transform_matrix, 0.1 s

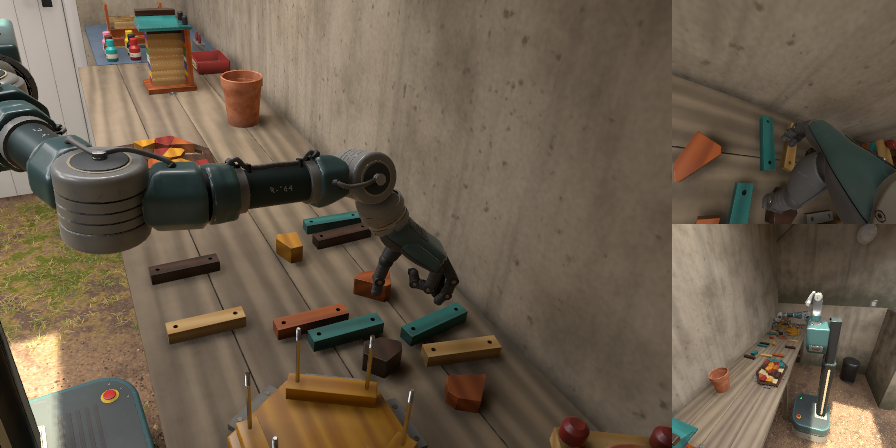R 565 -549 92, -8 1 -100, 89 -45 -8, 81, tips 15 -1 125, 24 94 126, 6 95 125, -10 40 66, -21 39 59. Base. Camera 119 -1074 625, 43 73 -52, 88 -48 5
matrix: 0.451 0.889 -0.084 0.565 0.892 -0.451 0.015 -0.549 -0.025 -0.081 -0.996 0.092; gripper: 0.081; thumb: 0.015 -0.001 0.125; index: 0.024 0.094 0.126; middle: 0.006 0.095 0.125; ring: -0.010 0.040 0.066; little: -0.021 0.039 0.059
base: 0.000 0.000 0.000

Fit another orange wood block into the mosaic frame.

matrix: 0.482 0.875 -0.043 0.569 0.876 -0.483 0.005 -0.614 -0.016 -0.040 -0.999 0.088
